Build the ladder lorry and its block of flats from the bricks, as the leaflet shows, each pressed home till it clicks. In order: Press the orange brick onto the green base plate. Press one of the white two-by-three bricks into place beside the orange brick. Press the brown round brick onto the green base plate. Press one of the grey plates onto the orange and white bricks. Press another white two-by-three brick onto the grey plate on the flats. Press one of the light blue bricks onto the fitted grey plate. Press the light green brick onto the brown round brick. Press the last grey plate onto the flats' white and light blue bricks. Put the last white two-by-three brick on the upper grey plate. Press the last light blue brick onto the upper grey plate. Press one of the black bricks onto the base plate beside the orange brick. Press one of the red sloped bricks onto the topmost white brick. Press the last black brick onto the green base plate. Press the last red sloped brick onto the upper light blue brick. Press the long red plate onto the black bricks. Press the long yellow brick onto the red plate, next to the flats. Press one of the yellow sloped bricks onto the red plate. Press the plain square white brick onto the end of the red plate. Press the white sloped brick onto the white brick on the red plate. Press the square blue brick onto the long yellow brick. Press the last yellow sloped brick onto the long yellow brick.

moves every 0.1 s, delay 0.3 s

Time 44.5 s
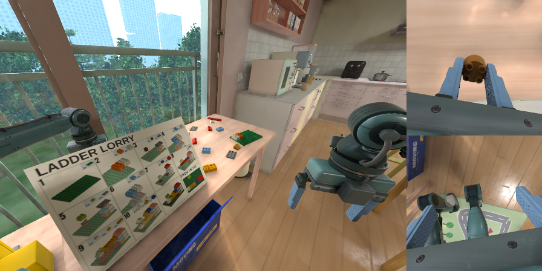C528 R569575298500600501597500477110e628531252 L394589355500600500583500555030e379541282 E514529

L502442500
L505443499500502500500
L508444498500505500500e511474509
L514446496500508501500e512463503
L519448494500511501500e514454498
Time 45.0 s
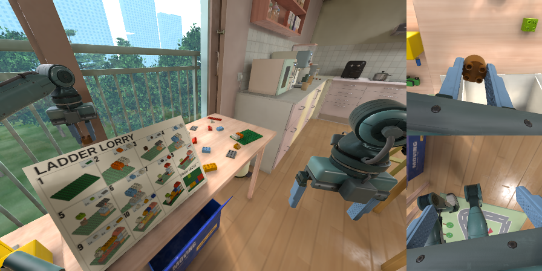C528 R569574298500600501597500477110e628531252 L395558355501600500584499554030e383531287 E514529

L528457490500517501500e513459494
L538466488500523500500e512468495
L548480485499529500500e509481498
L554492483499532500500e507489501
L556499483499533500500e507494504
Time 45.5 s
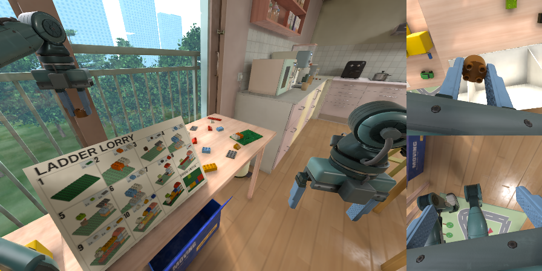C528 R569575298500600501597500477110e628531252 L407534351500600501595500531030e389512286 E514529

L557501483500533499500e509494506
L557502483499533499500e511493508
L557501482499534499500e515491510
L556502483499533499500e517490511
L555506483500533499500e519491512
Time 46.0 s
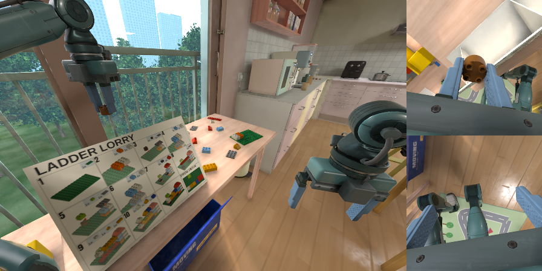C528 R569574298500600501597500477110e628531252 L432532343500600500598501478030e392508288 E514529

L551517484500530499500
L544530486500526500500
L531539491500519500500
L520541494500512499500
L510537497500506499500e498510506
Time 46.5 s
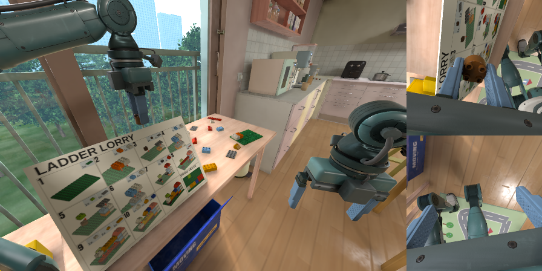C528 R569574298500600501597500477110e628531252 L460537335500600500570500429030e401504294 E514529

L504530499500503499500e497508503
L501520500
L500513500
L500506500
hold
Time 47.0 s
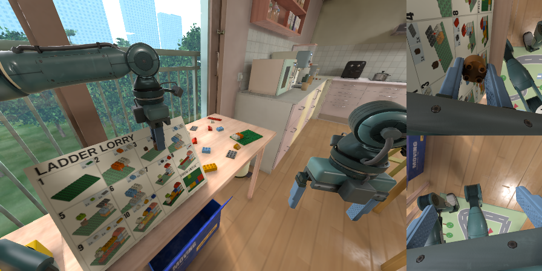C528 R569575298500600501597500477110e628531252 L468555332500600500558500418030e402508298 E514529

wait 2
B501499500
B505497500
B511493500
B517489500
B523486499
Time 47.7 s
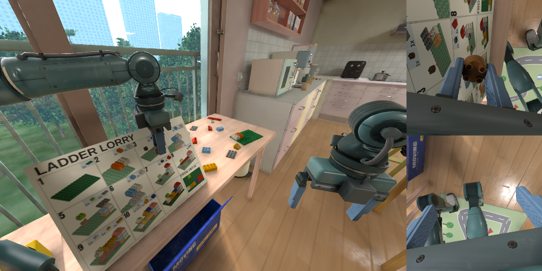C528 R569574298500600501597500477110e628531253 L468557332500600500558500418030e402510299 E514529

B529482499
B534478499
B539475500
B544472499
B549470499
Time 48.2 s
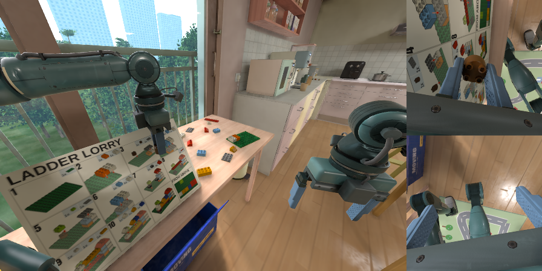C528 R569574298500600501597500477110e630531254 L468557332501600500558500418030e404510300 E514529

B552467499
B556465499
B559463499
B561462499
B563460499
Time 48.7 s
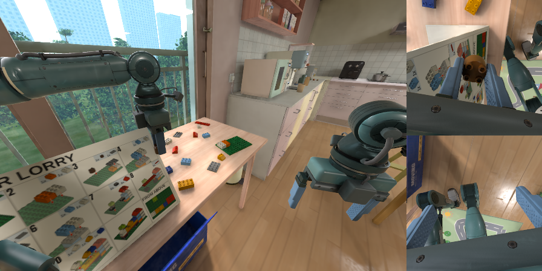C528 R569574298500600501597500477110e630531255 L468557332500600500558500418030e405510301 E514529

B563460498
B564459498
B564459499
B563460499
B562461499
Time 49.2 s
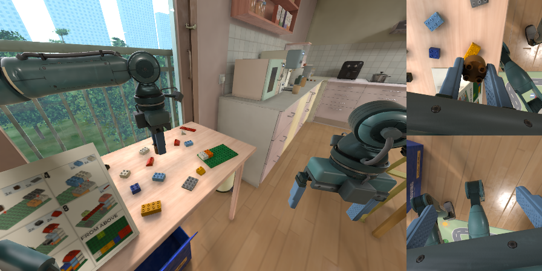C528 R569574298500600501597500477110e631531255 L468557332500600500558500418030e405510302 E514529

B560462499
B557464499
B555466499
B552468499
B548470499
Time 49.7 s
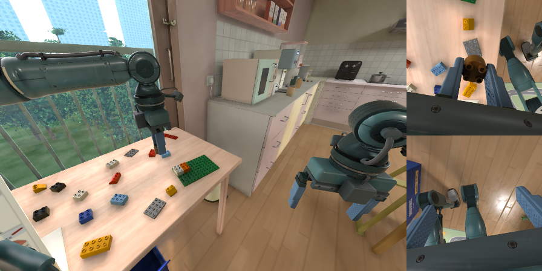C529 R569574298500600501597500477110e630531254 L468557332500600500558500418030e404510301 E514529

B543472499
B538476499
B533479499
B527483499
B521486500
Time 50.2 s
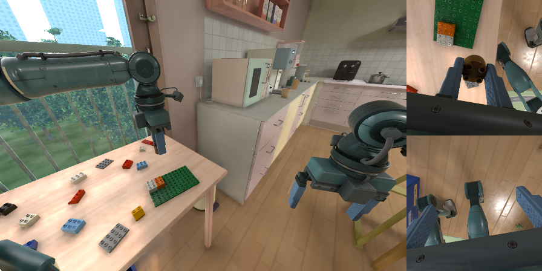C529 R569575298500600501597500477110e629531254 L468557332500600500558500418030e403510300 E514529

B516490500
B510494500
hold
hold
hold
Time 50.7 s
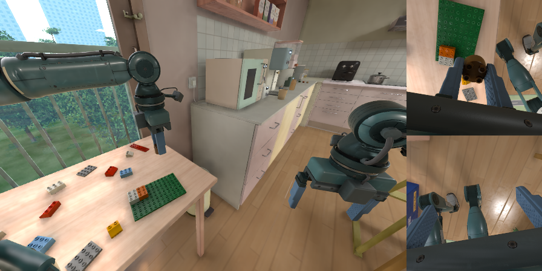C529 R569575298500600501597500477110e628531252 L468557332500600500558500418030e402510299 E514529

hold
hold
hold
L500508500
L500518500
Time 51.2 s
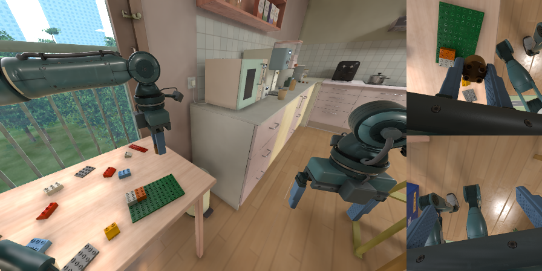C528 R569574298500600501597500477110e628531252 L468557332500600500558500418030e402510299 E514529

L499529499
L499537499
L499544499e497514505
L499548499e498514505
L499550499e499516506
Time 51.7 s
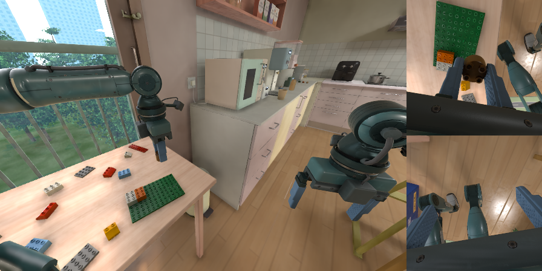C528 R569574298500600501597500477110e628531252 L468568332500600500558500418030e401514300 E514529

L500550499e500516507
L500546499
L500541499
L499533500
L500526500500499500500
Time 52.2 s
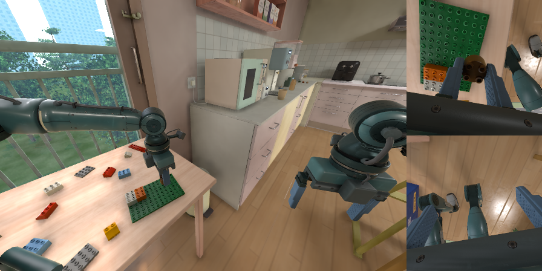C528 R569574298500600501597500477110e628531252 L468593332500600500558500419030e401522304 E514529

L500516500
L500510500
L500506500
L500505500
L500503500
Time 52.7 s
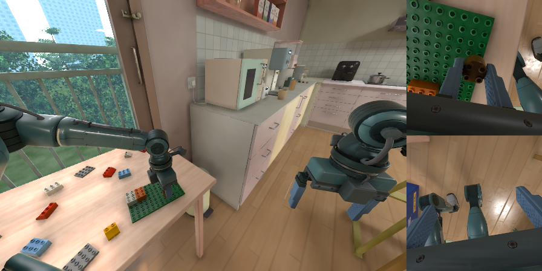C528 R569574298500600501597500477110e628531252 L467605332500600500559500419030e402527306 E514529

L500502500
hold
L500501500
hold
hold
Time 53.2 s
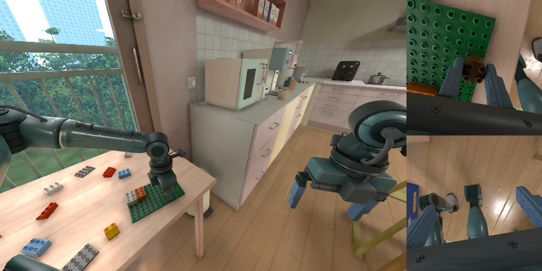C528 R569574298500600501597500477110e628531252 L467607332500600500559500419030e402528306 E514529

hold
hold
hold
L499500499
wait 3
L500503501
L499506502
L499506502499500499500
